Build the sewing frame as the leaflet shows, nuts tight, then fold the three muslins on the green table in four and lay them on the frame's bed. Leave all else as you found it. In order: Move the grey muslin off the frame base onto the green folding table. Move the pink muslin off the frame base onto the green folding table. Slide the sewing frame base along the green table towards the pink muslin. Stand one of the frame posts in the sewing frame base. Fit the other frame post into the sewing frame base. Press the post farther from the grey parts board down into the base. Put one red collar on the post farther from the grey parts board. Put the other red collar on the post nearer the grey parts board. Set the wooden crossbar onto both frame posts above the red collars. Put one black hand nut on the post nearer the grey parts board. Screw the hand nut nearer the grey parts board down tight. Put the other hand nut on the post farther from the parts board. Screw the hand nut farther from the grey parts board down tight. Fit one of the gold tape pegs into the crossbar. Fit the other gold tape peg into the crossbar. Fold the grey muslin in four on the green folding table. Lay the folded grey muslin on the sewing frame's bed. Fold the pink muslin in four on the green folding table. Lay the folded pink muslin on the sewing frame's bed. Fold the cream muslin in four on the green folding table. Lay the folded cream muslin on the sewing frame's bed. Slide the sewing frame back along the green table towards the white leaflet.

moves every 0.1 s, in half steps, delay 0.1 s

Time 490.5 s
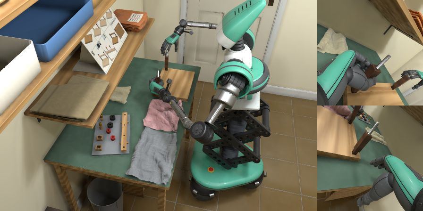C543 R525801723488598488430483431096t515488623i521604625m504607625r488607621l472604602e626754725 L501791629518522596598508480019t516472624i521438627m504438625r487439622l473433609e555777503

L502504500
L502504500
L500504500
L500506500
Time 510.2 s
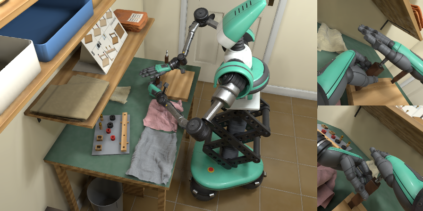C543 R495792625455588488415453478029t556604575i526642599m504653602r483644598l461621588e572724706 L500796628528521594595509470019t518471627i521437627m504438625r487439622l472433609e549772503

hold
R500510500e495498495 L500504500
R500512500 L500506500
R500514500
R500514500 L500506500
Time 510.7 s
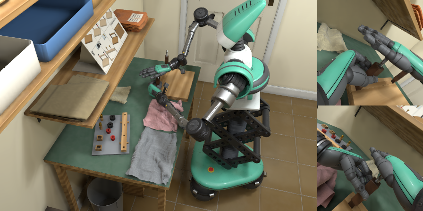C543 R495793625455588488415453478029t556604575i526642599m504653602r483644598l461621588e571723706 L500796628528521594595509470019t518471627i521437627m504438625r487439622l472433609e549772503

R500514500
R500516500e495502495 L500504500
hold
hold
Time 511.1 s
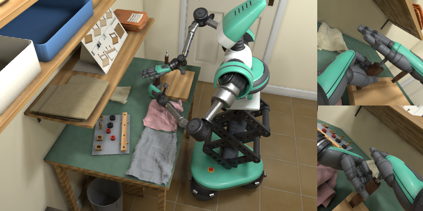C543 R495794625455588488415453477029t556604575i526642599m504653602r483644598l461621588e571723705 L500797628528522594595509470019t517471627i521437627m504438625r487439622l472433609e550772503

hold
R500514502 L498502500
R500516502 L498504500
R500518502 L500506500
R500516502 L500506500
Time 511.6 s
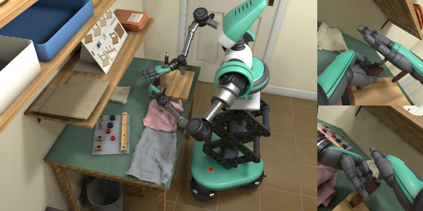C543 R495794625455588488415453477029t556604575i526642599m504653602r483644598l461621588e570723705 L500797628528522594595509470019t517471627i521437627m504438625r487439622l472433609e550772504

R500516502 L498506500
R501516504e498504498
hold
hold
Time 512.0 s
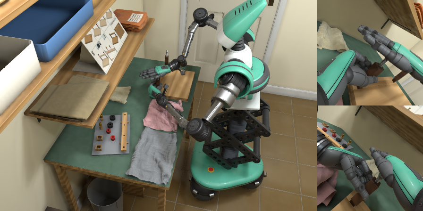C543 R495795625455588488415453477029t556604575i526642599m504653602r483644598l461621588e570723705 L500798628528522594595509470019t517471627i521437627m504437625r487439622l472433609e550773504

hold
L498504498
hold
L500504498
hold
